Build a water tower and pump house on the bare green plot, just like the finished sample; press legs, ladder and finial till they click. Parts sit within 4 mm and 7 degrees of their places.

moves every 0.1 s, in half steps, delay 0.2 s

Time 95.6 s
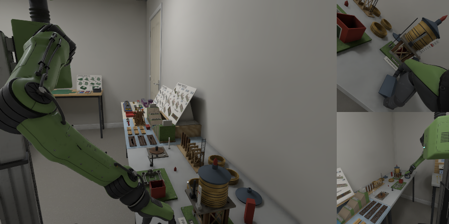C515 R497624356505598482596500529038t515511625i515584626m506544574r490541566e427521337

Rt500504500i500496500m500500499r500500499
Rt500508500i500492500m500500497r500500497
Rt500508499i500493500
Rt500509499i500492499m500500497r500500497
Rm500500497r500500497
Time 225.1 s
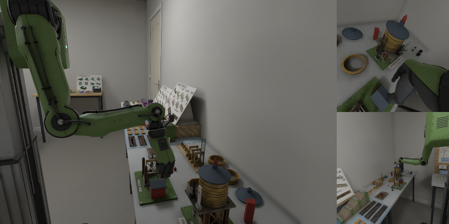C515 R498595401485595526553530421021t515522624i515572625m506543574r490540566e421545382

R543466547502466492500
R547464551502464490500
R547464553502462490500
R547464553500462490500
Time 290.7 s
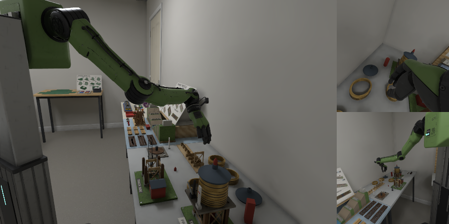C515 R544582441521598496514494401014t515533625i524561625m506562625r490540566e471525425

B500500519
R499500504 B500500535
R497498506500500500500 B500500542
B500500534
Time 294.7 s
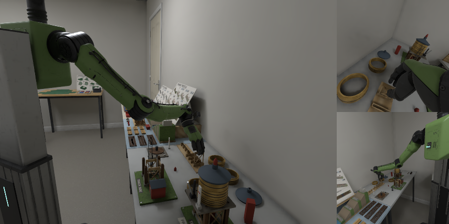C515 R542607462521598502523496403015t515532625i524562625m506562625r490540566e471546439

hold
hold
Rt500505500i500496500m500496500
Rt500506500i500495500m500495500
Rt500506500i500495500m500495500
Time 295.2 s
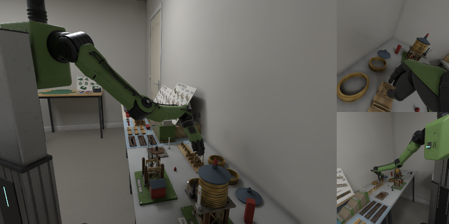C515 R542608462522598502523496403011t515534625i524560626m506559625r490540566e471546439

Rt500505500i500495500m500495500
Rt500505500i500495500m500495500
Rt500502500i500494500m500499500
Rt501505498i499498499m500498499
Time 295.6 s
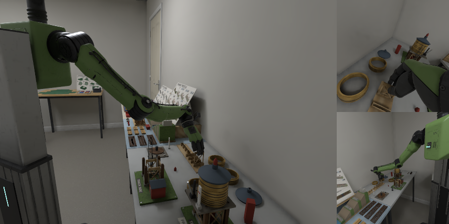C515 R542607462522598502523496403001t515538625i524554626m506555626r490540566e471546439

Rt501510496i499497498m500497497r500500498
Rt501512495m500495497r500500497
Ri499496498r500500497
Rt501510497i499494498r500500497
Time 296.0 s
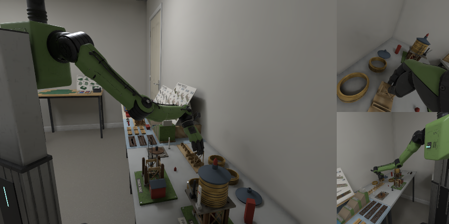C515 R542608462522598502523496403000t515540624i524555626m506555625r490540564e471546439

Rm499494498r500500497
Rr500500497
Rr500498499
Ri498495498r500498499
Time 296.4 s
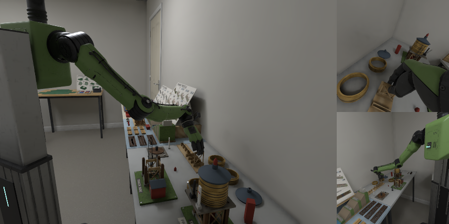C515 R542608462522598502523496403000t515539624i524554625m506554625r490539560e471546439

Rr500498499
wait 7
R499486501497500500500
R500472503
R500466503497500500500
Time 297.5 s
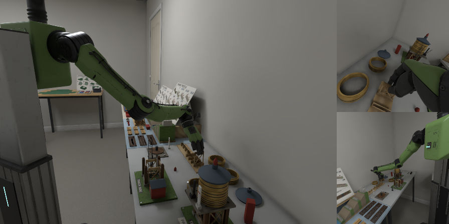C515 R542607462521598501523496403000t515539624i523554625m506554625r490538559e471545438

R499468501497500500500
R494474503497498500500
R490480504497494500500
R481488506497486500500
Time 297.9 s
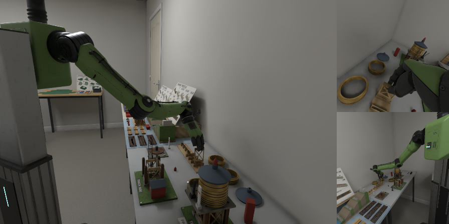C515 R542601462522598499523494403000t515539624i523554625m506554625r490538559e472544437

R473494509497478500500
R463498510499472499500
R456500511499466499500
R450500511499464499500
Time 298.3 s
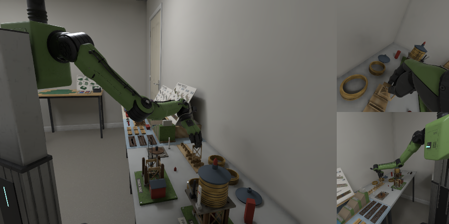C515 R537598464522597499535491407000t515539624i523554625m506554625r490538559e470547430

R449500512500464500500
R450500511501462499500
R450500511501462499500
R449498509503462500500
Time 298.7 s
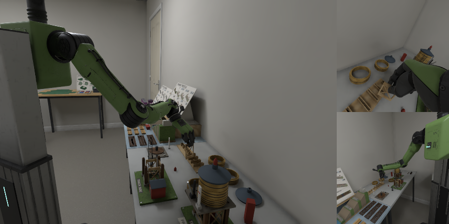C515 R527598466523597505558490419000t515539624i523554625m506554625r490538559e465548417

R449498509503464500500
R449498509501462501500
R450498511501462501500
R447500511503462503500
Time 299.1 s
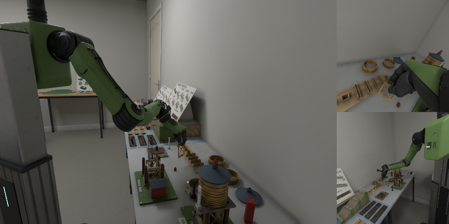C515 R516598468521597512578491438000t515539624i523554625m506554625r490538559e463546406

R447500511503464503500
R446498509501464504500
R446496509501462504500
R447496511501462504500
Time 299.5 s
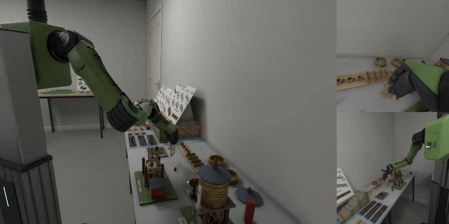C515 R505597470515597519592493462000t515539624i523554625m506554625r490538559e462542397

R447496511501462504500
R446498509501464504500
R444496508500464506500
R444496508500462506500
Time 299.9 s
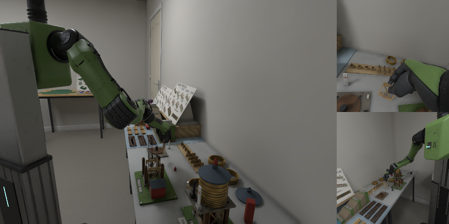C515 R494596472507597522599496489000t515539624i523554625m506554625r490538559e462536390

R443496506498462504500
R442496505498462504500
R442496502498462504500
R441496500498462504500
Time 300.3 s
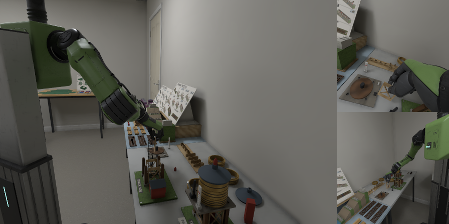C515 R480595474497597522598499520000t515539624i523554625m506554625r490538559e462531385

R442496499497464503500
R441494498497464503500
R441494495499462501500
R445496494499464501500
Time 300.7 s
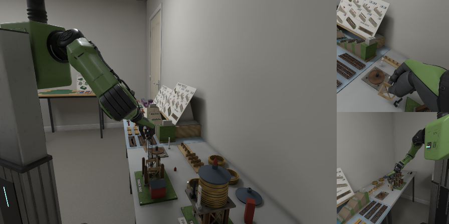C515 R469594474490598519590501543000t515539624i523554625m506554625r490538559e462528382

R451496494499470501500
R462496494500476500500
R473496495500484500500
R486498497500492500500
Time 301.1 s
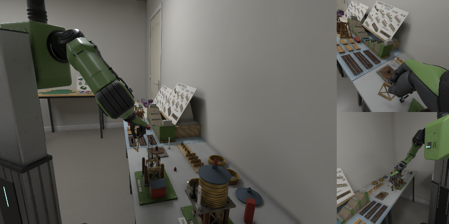C515 R458593473485598515577502563000t515539624i523554625m506554625r490538559e461525379

hold
hold
hold
B500500496
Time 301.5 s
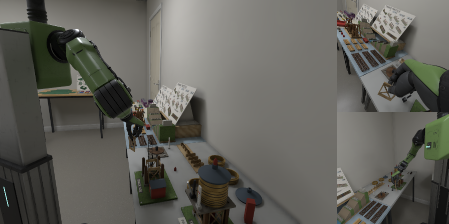C515 R455592472485598514574502568000t515539624i523554625m506554625r490538559e460525378

B500500485
R500500500 B500500469
B500500454
B500500442
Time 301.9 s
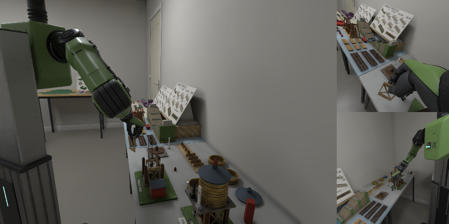C515 R457592468485598514577502564000t515539624i523554625m506554625r490538559e458525374

B500500433
R500500500 B500500428
B500500428
B500500431
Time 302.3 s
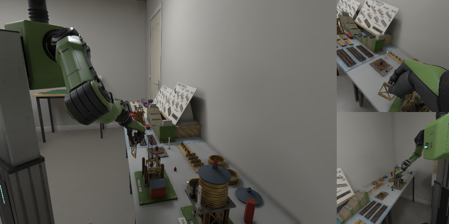C515 R461592450488598517587502549000t515539624i523554625m506554625r490538559e445525358

B500500439
B500500450
B500500464
B500500479
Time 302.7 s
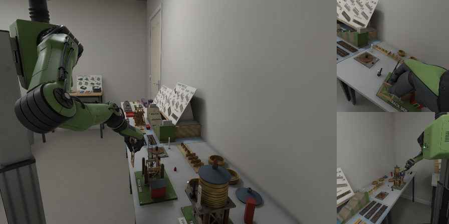C515 R462592432491598519595502532000t515539624i523554625m506554625r490538559e429525344

hold
hold
hold
hold
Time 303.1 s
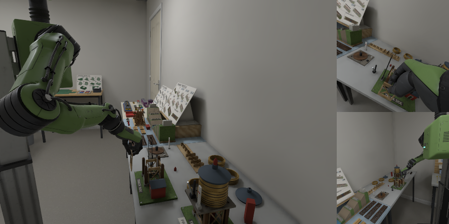C515 R462592428492598519596502528000t515539624i523554625m506554625r490538559e426525342

hold
R510510497
R522520494499502497500
R531528491498502495500
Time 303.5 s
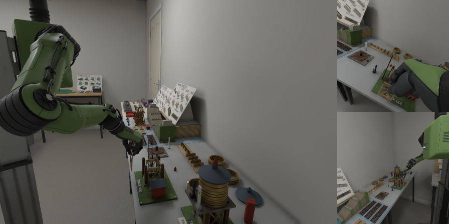C515 R463593428492598519596502529000t515539624i523554625m506554625r490538559e426525342

R534530490498502495500
R529526492498502495500
R521520495499502497500
R511510498
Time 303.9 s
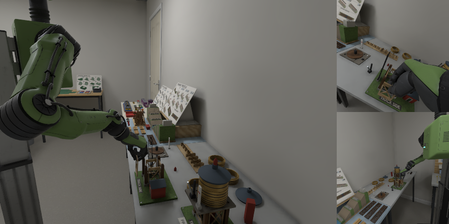C515 R470599426496598518596499527000t515539624i523554625m506554625r490538559e424529344

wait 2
R500500500
R502500501500500500500
R512500503501500498500
R521502506501502496500
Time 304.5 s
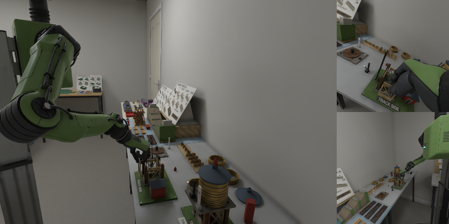C515 R471600426497598518596499526000t515539624i523554625m506554625r490538559e424530344

R526504506502502494500
R521506506
R514510503
R506514502501500498500
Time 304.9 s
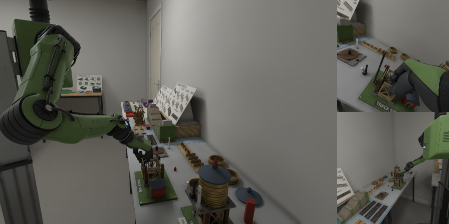C515 R475601427499598519597496526000t515539624i523554625m506554625r490538559e424532346

R501512503
R499510502
R500510500
R500510500
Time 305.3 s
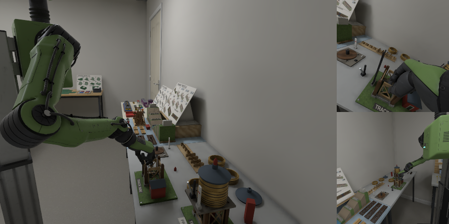C515 R477604427500598519597495526000t515539624i523554625m506554625r490538559e421535347

R500506500
hold
hold
R500506500
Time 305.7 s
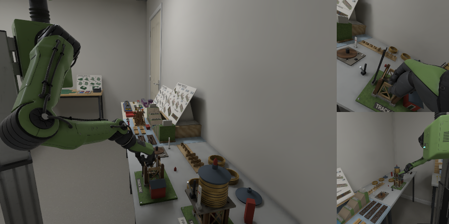C515 R477605427500598519597495526000t515540624i523554625m506554625r490538559e420536348

R500510500
R499510502
R499506502
R500504500
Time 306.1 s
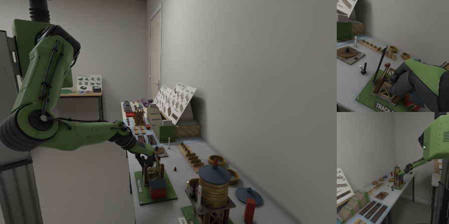C515 R477607427500598519597495526000t515540624i523554625m506554625r490538559e419538349

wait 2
Rt501505499i499497499m500497499
Rt499500500i500499500m500499500
Rt500499500i500502500m500502500
Rt500498500i500503500m500503500
Rt500497500i500504500m500504500
Rt500495500i500505500m500505500r500500502
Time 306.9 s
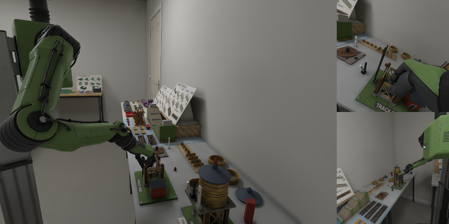C515 R477607427500598519597495526003t514538625i523555626m506556626r490538559e418538349

Ri500504500r500501504
Rr500501504
Rr500502504
Rr500501503
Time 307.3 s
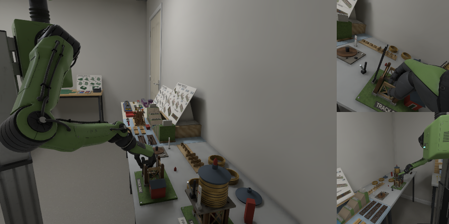C515 R477607427500598519597495526013t514533625i523561626m506561626r490538562e418538349

Rr500501503
hold
R500494500
R500484500
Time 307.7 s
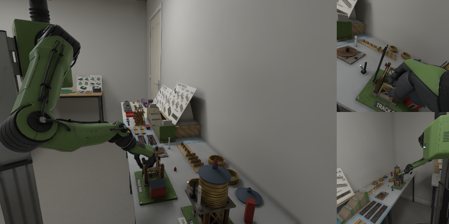C515 R477607427500598519597495525013t515533625i523561626m506561626r490540566e418538349

R499472502
R499464502498500499500
R499462502496498499500
R498464499496498499500
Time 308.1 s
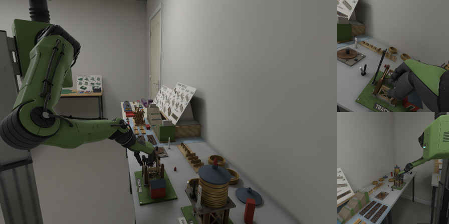C515 R477602427500598519597495526013t515533625i523561626m506561626r490540566e423534347

R498474499496498499500
R499488502498500499500
hold
hold
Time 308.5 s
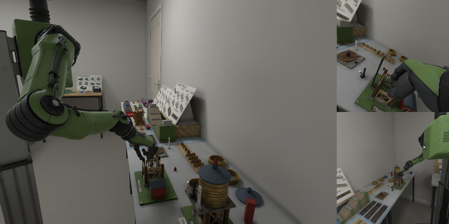C515 R476597427501599517596495527013t515533625i523561626m506561626r490540566e428529345

R500500500
Rt500498500i500502501m500500499
Rt500489502i500513503m500494494
Rt500474502i498529502m499482476
Rt500464499i496536498m500485462
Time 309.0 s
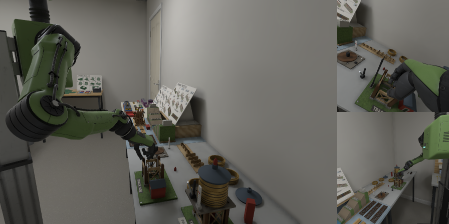C515 R476597427501599517596495527015t514531625i523563626m506560625r490540566e428529345

Rt501468496i493529495m500493465
Rt501480496i494516496m501500476
Ri496506498
Rm501500494
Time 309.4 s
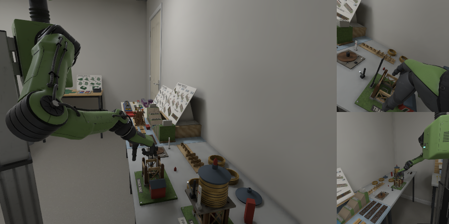C515 R476597427501599517596495527068t515491624i517605624m506544580r490540566e428529345

hold
R510496497498502499500t500513502i500492502
R528490489497508497500t500517502i500489502
R549484480495516496500t500514501i500488501
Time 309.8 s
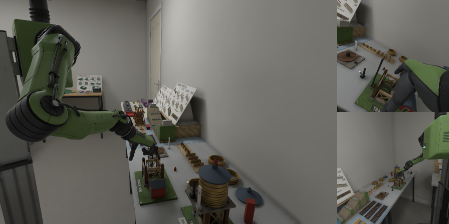C515 R477597427501599516596494526067t515491624i515603625m507544574r490540566e429529345

R567478472494524493500t500509500i500489500
R580474465495528491500t500509499i500490499
R586474461494532487500t500511500i500490500
R586472461493532484500t500511500i500488500
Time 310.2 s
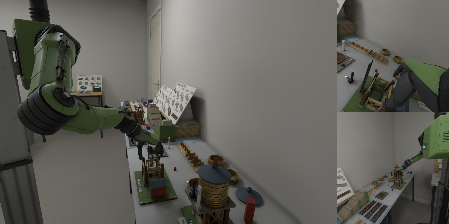C515 R490592421508599512599491511042t515508625i515587625m507544574r490540566e440521346

R585472458493532484500t500501500i500497500
R586470456494532483500t500505499i500493499m500500498r500500498
R586468456496532483500t500502500i500496500m500499500r499500500
R586466456496532483500t500503500r500500501
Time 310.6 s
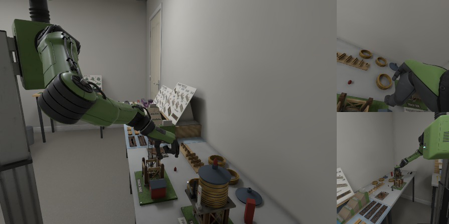C515 R509587412521598505597480488030t515516624i515577625m507544573r490540566e447519348

R587466454496532483500t500502500i500498500r500500501
R585466452498532484500t500507499i500493499m500500498r500500498
R584462449500532485500t500501500i499500500m500501500r501500500
R582462448500532485500i500502500r500500501
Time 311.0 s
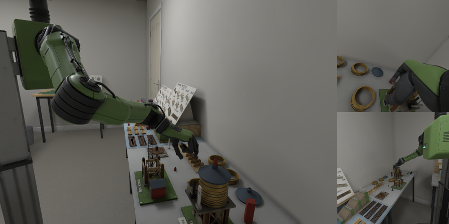C515 R525581403531595497590469469023t515520624i515573625m507543574r490540566e450522352

R581464446501532487500r500500501
R577468440502532490500i500501500
R572474431501532492500
R563482428503530493500
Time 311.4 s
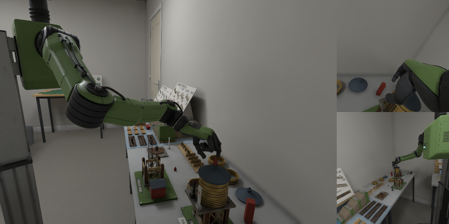C515 R545573390539591488575461447023t515520624i515573625m507544574r490540566e454526358

R552490428504526495500
R538496435503522497500
R523498451501516496500
R512498468501508498500
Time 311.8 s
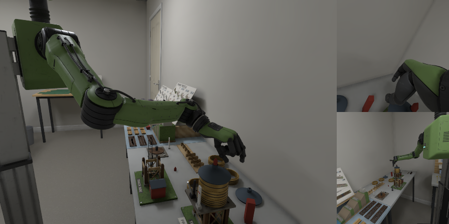C515 R556571377539591483563461433024t515520624i515574625m507544574r490540566e459528363

hold
hold
hold
R500500500
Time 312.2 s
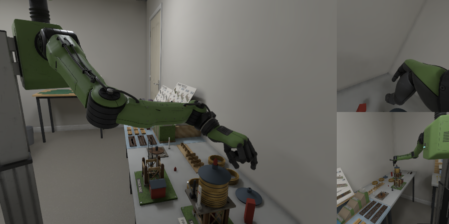C515 R559571371539590482559461429024t515520624i515574625m507544574r490540566e459527364

hold
hold
B500500504
B500500517
B500500536
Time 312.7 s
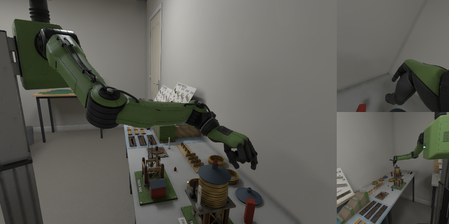C515 R559571372539590482559461430024t515520624i515574625m507544574r490540566e460527364

R500498504 B500500553
R501498507 B500500562
R499498506 B500500563
B500500557
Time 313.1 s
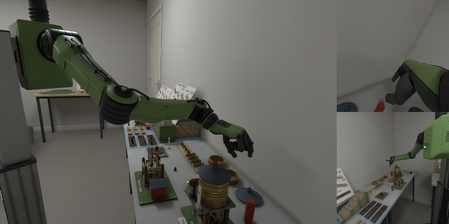C515 R566571399541590488568461438024t515520624i515574625m507544574r490540566e468527378

B500500546
R499500497 B500500529
R501500496
hold
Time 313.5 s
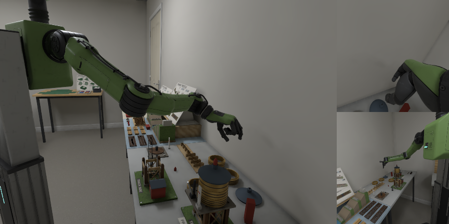C515 R569571428542590493576461449024t515520624i515574625m507544574r490540566e475527393

hold
R498500499
hold
hold
